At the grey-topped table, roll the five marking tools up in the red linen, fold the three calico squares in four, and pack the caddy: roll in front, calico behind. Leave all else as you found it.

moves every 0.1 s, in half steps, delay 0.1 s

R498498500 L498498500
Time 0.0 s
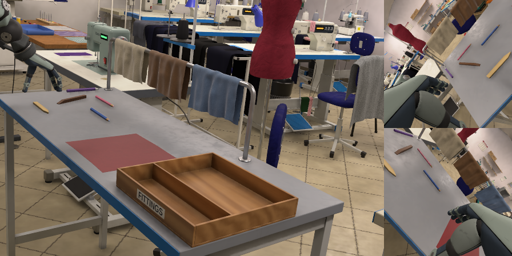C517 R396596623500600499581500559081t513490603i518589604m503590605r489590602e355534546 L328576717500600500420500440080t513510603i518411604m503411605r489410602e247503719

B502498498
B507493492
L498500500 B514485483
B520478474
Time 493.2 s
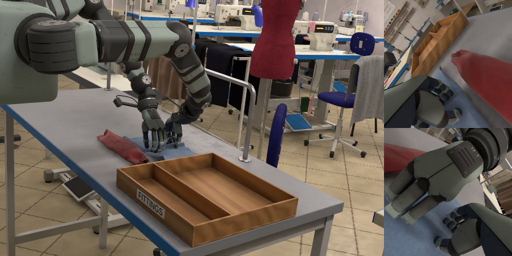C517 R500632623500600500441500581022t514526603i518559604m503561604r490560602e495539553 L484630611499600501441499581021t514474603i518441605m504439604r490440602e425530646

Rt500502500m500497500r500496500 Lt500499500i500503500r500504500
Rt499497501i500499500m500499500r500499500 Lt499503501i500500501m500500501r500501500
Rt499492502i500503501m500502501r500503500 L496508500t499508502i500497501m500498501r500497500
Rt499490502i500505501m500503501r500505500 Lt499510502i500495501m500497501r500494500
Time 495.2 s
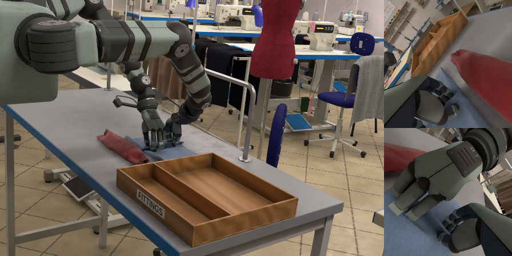C517 R500632623500600500441500581011t514530603i518552604m503555604r490553602e495539553 L484630612500600501441499581012t513471603i517448604m504444604r490447602e425530646

Rt499497501 L496508500t499503501m500500501
Rt500496501i500502501r500501500 L496510500t499503501i500498501r499500500
R500508496t499494501i500504501m500502501r500505500 Lt499505501i500496501m500499501r500496500
Rt499492501i500505501m500503501r500507500 Lt499506501i500494501m500498501r500494500
Ri500506501m500504501r500506500 L496508500t500507501m500497501r500494500
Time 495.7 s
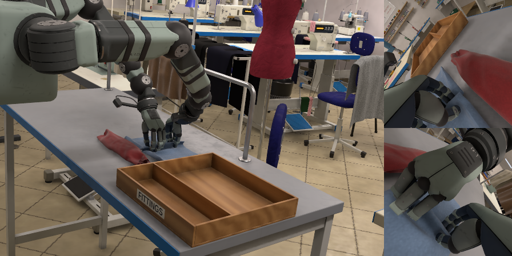C517 R500631623500600500441500581015t513527604i517553605m503555605r490553602e495539553 L484630611500600501441499581015t513474603i517448604m504444604r489446603e425530646

Rt500493501i500506501 Lt500507501i501493501
R498508496t500494501i500506501m500504501 Lt500506501i501493501m500497501
R498506496 Lt500505501
Rm500502501r500499500 Lt500502501i500497501m500499501r500501500
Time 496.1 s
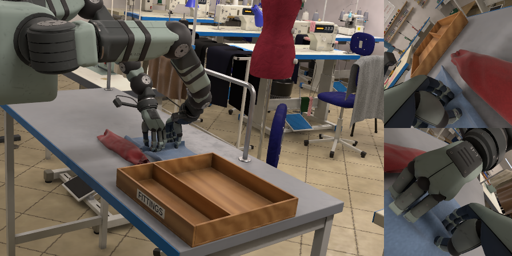C517 R500631623500600500441500581023t512521604i517557605m503557605r490558602e495539553 L484630612500600501441499581023t513479604i518443605m504443605r489441603e425530646

Rt500498501 L496508500t500496499i500501500r500505500
Rt501500500i500501500m500501500 Lt501490498i500505499m500502500
Rt501507498i500496499m500499499r500496500 Lt501486496i500507498m500503499
Rt501513497i500493498m500496499r500495500 Lr500502500
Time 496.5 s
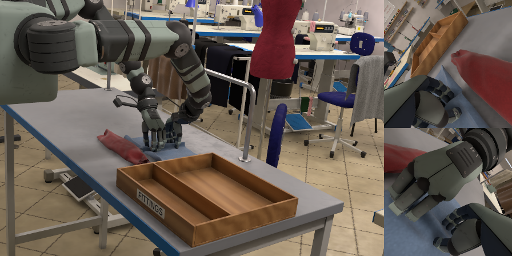C517 R500631623500600500441500581024t513521604i517558605m503558605r490557602e495539553 L484630611500600501441499581013t513471602i518446604m504444604r489446603e425530646

Rt501515496i500492498 Lm500502500r500502500
Lt500497499
Ri500496500m500498500r500498500 Lt500497500i499502500m500501501
R500506496t500502500i500497500 L496506500i500502500m500501501r500501500
